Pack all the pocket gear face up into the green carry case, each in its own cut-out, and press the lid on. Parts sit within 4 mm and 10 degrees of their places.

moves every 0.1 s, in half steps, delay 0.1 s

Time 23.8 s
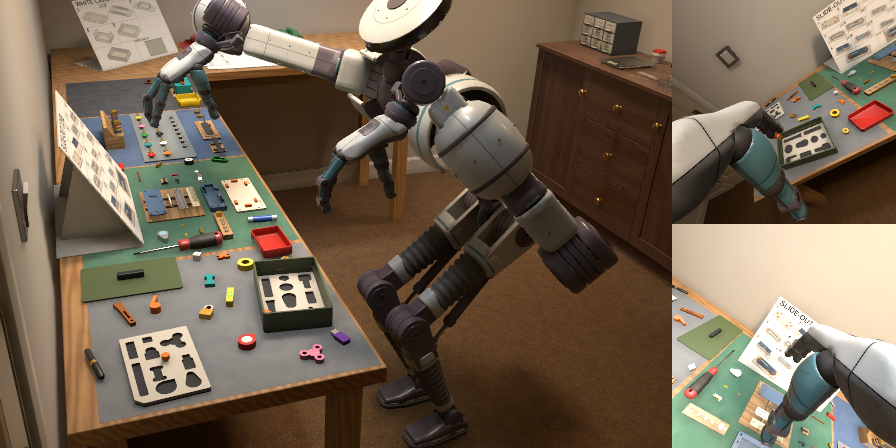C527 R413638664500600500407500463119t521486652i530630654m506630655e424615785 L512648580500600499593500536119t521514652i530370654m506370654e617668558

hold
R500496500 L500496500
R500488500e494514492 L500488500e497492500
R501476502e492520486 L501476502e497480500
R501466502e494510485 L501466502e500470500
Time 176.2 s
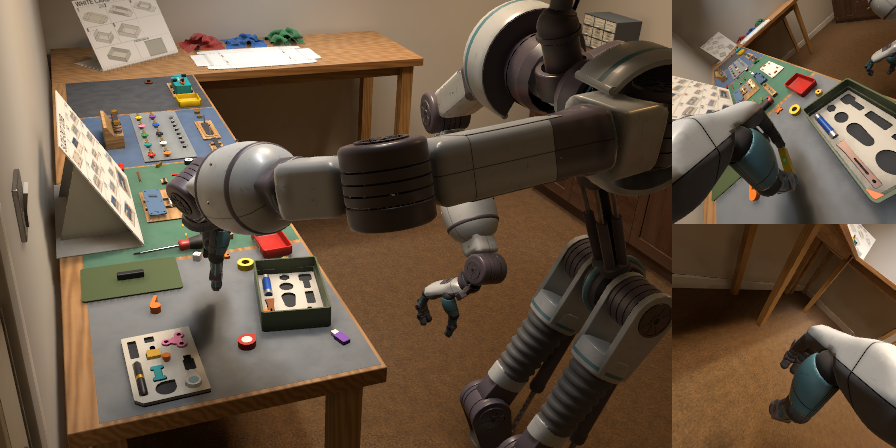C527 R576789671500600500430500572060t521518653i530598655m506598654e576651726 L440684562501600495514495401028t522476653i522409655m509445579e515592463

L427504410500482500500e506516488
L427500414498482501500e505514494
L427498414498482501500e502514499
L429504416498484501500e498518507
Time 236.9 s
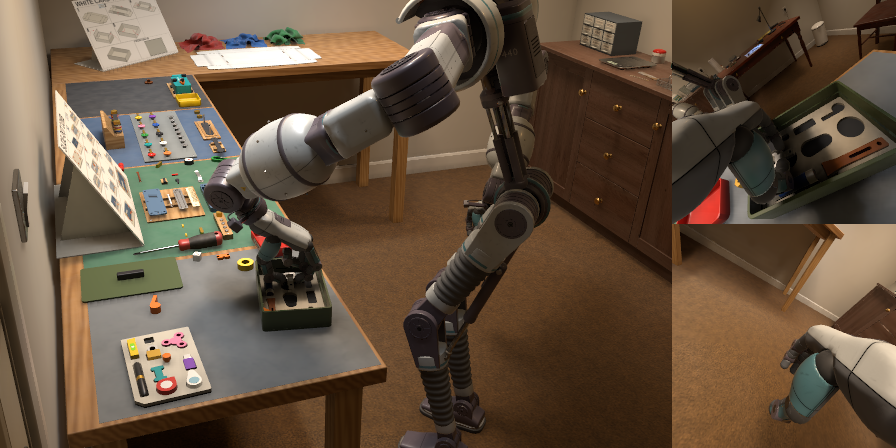C527 R626789801500600500494500600060t521518653i530598655m506598654e662651842 L478701585500600500402500481006t524460633i527423635m509444579e532585544

L501452502t500502500i499498500m500501502e530498493
L498424511500494500500t500506500i499495500m500501507e540496490
L498408524500488500500t500508501i499492500m500502509e539496492
L493394545500478500500t500506500m500501509e532496494
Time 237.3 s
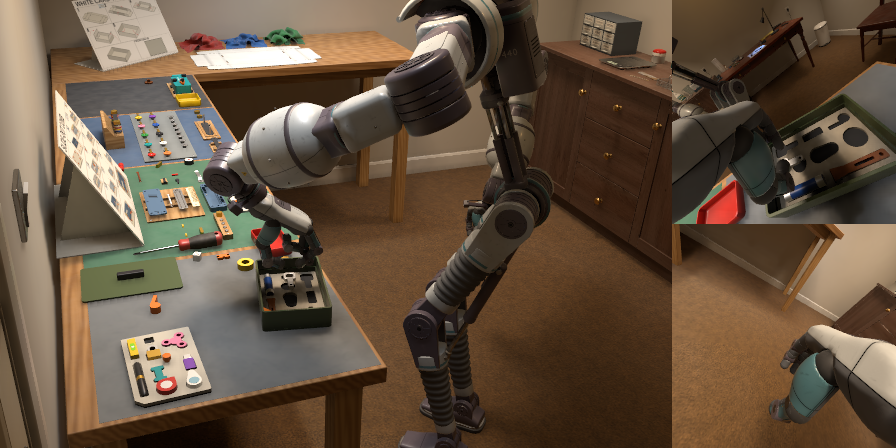C527 R625789801500600500494500600060t521518653i530598655m506598654e662651842 L478687587499600500403499477013t524465633i526418635m509446585e539584542

L489388560500472497500m500500506e524498495
L488386568500468497500m500500504e515500497
L488388571502466499500e509502499
L485394578502466499500e496504501
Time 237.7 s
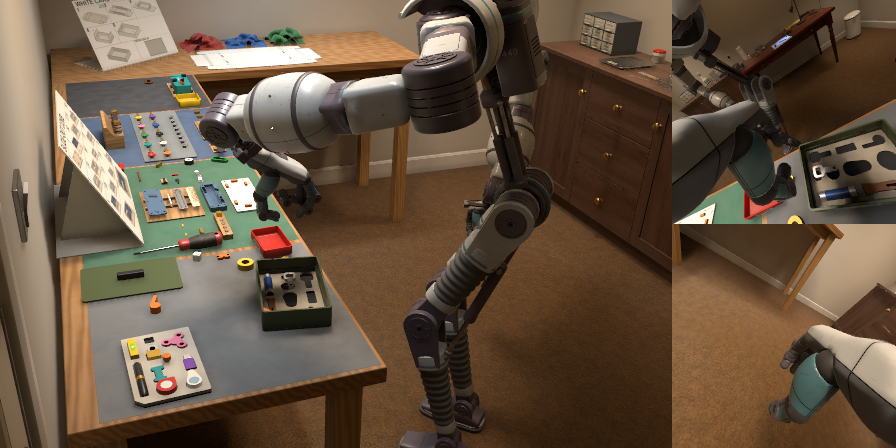C527 R625789801500600500494500600060t521518653i530598655m506598654e662651842 L476663600499600499410499457017t524468633i525415635m509446592e543584541

L482402587502466499500m500500501e482506503
L474418600502466499500e465508506
L467436611502468499500e444510511
L460462621502472499500
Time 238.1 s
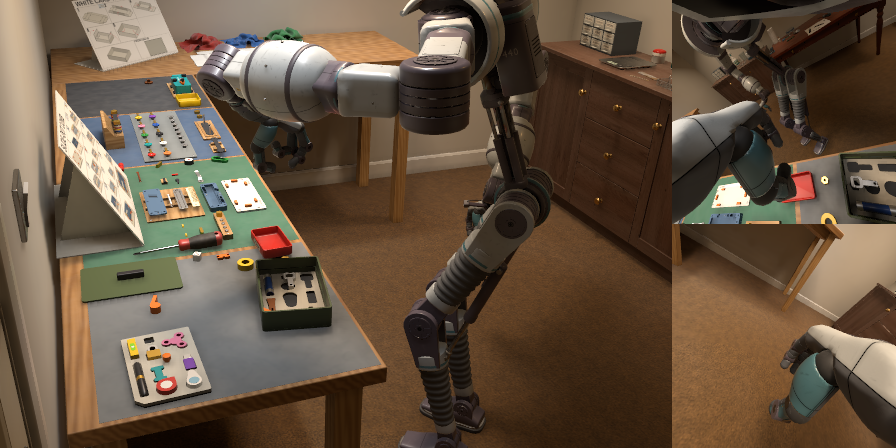C527 R626789801500600500494500600060t521518653i530598655m506598654e662652842 L471646619500600499423499437017t524468633i525415635m509446593e536586543

L456484626503476500500
L455510625503480500500
L454526623503484500500
L452538621503486500500
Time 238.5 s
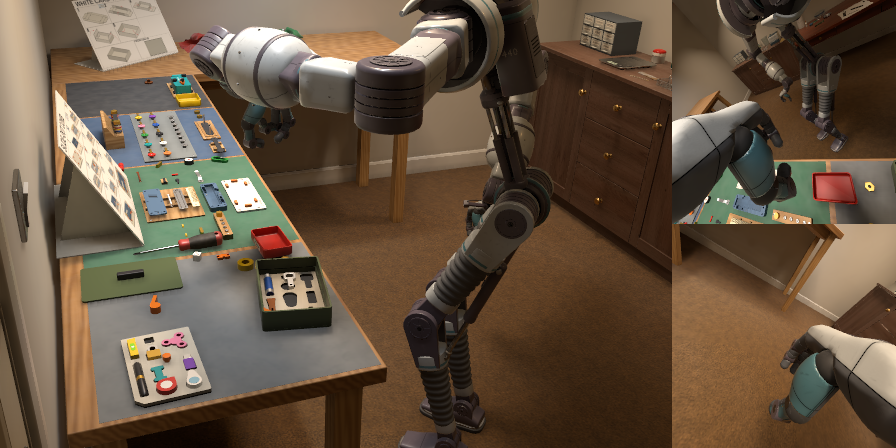C527 R626789801500600500494500600060t521518653i530598655m506598654e662651842 L462646645500600499432499426017t524468633i525415635m509446593e516588549

L451546620503486500500
L453548619501488502500
L454548620501488502500
L454548620502488503500
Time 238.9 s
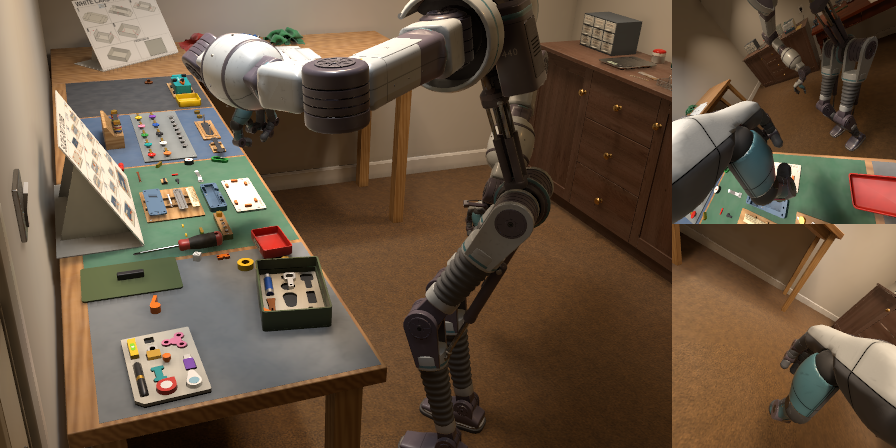C527 R625789801500600500494500600060t521518653i530598655m506598654e662651842 L452655669501600499439500421017t524468633i525415635m509446593e494592560

L453548619502488503500e409522572
L453548619502488503500e412520577
L453548619501488502500e416522581
L456550619501488502500e421526585
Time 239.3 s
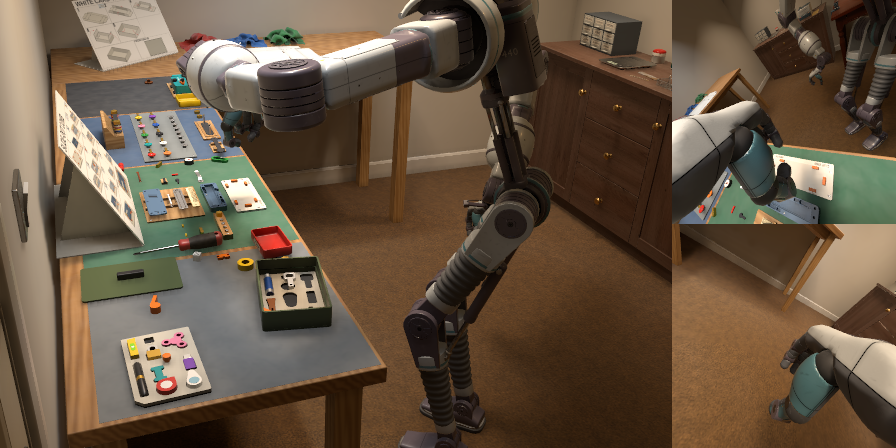C527 R626789801500600500494500600060t521518653i530598655m506598654e662651842 L443665693501600499446500416017t524468633i525415635m509446593e475597576

L453548619502488503500e426526589
L453548619502488503500e431528592
L453548619502488503500e436528596
L454548620501488502500e442528600
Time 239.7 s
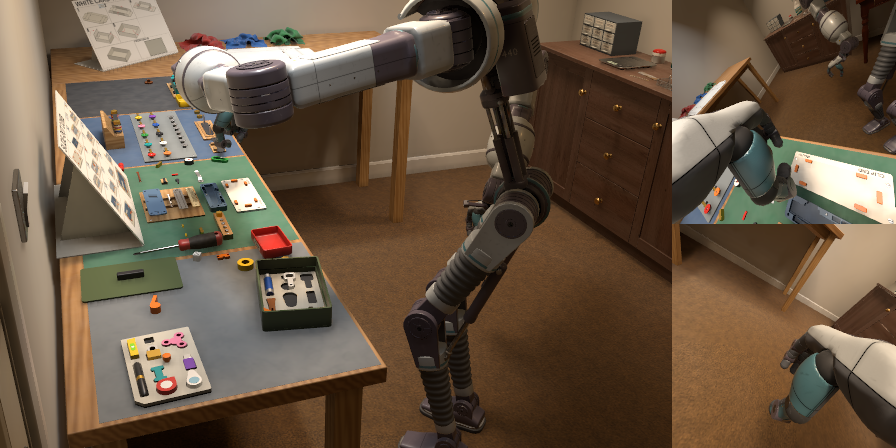C527 R626789801500600500494500600060t521518653i530598655m506598654e662651842 L433675717501600499453500412017t524468633i525415635m509446593e461602596

L454548620501488502500e447528603
L453548619502488503500e452528604
L455550615501488504500e460528604
L460548604501490504500e468528598
